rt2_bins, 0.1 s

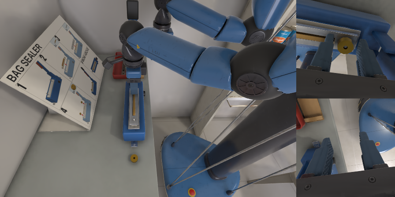R 319 -317 146, 0 0 -100, -100 1 0, 46. L 431 -161 102, 0 -5 -100, 3 -100 5, 40. Base. Camera 423 260 518, -8 -65 -76, -100 7 5

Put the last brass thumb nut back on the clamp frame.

0 128 128 128 128 128 128 131 128 129 138 128 128 128 147 128 128 128
